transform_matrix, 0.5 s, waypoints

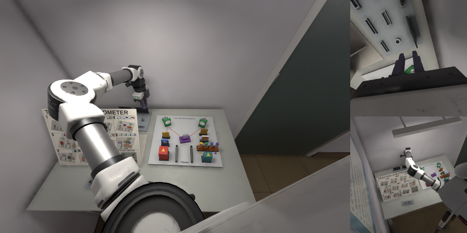R 855 -45 114, -3 -2 -100, 84 -54 -1, 21. Base. Head -20 48. Camera 244 -27 653, 63 -23 -74, -34 -94 0
matrix: 0.543 0.839 -0.026 0.855 0.839 -0.543 -0.021 -0.045 -0.032 -0.011 -0.999 0.114; gripper: 0.021
base: 0.000 0.000 0.000
head: -0.348 0.836

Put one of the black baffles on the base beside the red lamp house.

matrix: 0.427 0.904 -0.012 0.884 0.904 -0.427 0.002 -0.027 -0.004 -0.012 -1.000 0.106
head: -0.350 0.837
